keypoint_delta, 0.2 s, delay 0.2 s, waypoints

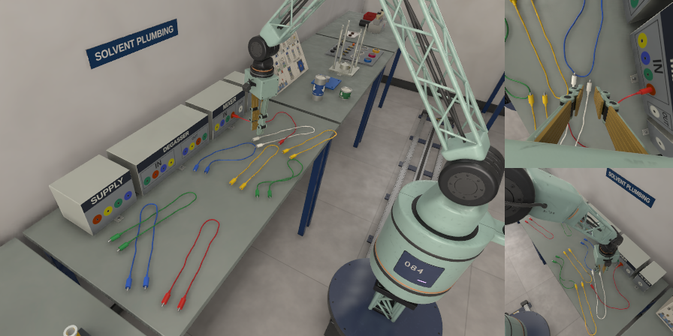R 62 764 1158, 0 100 0, -54 0 84, 29. Camera 1651, 3 65 76, 100 -5 0

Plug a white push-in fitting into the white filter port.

R506538503500500502500500502
